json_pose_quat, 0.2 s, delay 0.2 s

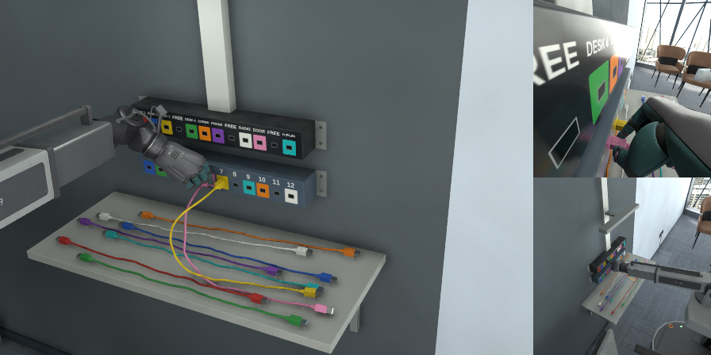R 797 -15 152, 53 -6 -85, -11 -99 0, 0, tips 13 39 120, 16 62 122, 7 32 69, -8 29 63, -17 31 56. Base. Camera -254 -810 820, 76 45 -46, 49 -87 -5
{"arm": {"position": [0.797, -0.015, 0.152], "rotation": [0.015, 0.959, -0.051, 0.277], "gripper": 0.000, "thumb": [0.013, 0.039, 0.120], "index": [0.016, 0.062, 0.122], "middle": [0.007, 0.032, 0.069], "ring": [-0.008, 0.029, 0.063], "little": [-0.017, 0.031, 0.056]}, "base": [0.000, 0.000, 0.000]}

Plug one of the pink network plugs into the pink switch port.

{"arm": {"position": [0.791, -0.017, 0.154], "rotation": [0.012, 0.961, 0.007, 0.276], "thumb": [0.011, 0.038, 0.119], "index": [0.016, 0.063, 0.122], "ring": [-0.009, 0.029, 0.063], "little": [-0.016, 0.031, 0.057]}}
